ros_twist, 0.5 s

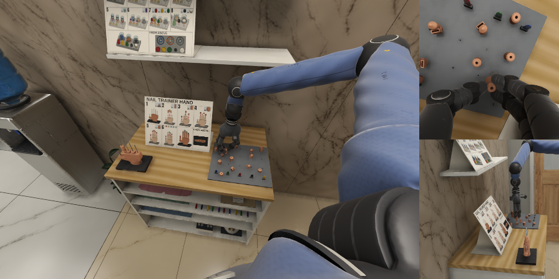R 657 -403 79, 2 6 -100, 33 94 7, 4, tips 0 -14 176, 15 12 178, -15 13 178. Head -26 43. Camera 129 -46 745, 65 -31 -69, -43 -90 0

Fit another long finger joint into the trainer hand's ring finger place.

twist: {linear: {x: 0.078, y: 0.212, z: 0.077}, angular: {x: 0.00, y: -0.02, z: 0.59}}
gripper: {position: 0.000}
thumb: {thumb_x: 0.000, thumb_y: 0.000, thumb_z: 0.000}
index: {index_x: 0.000, index_y: 0.000, index_z: 0.000}
middle: {middle_x: 0.000, middle_y: 0.000, middle_z: 0.000}
head: {pan: 0.00, tilt: 0.00}
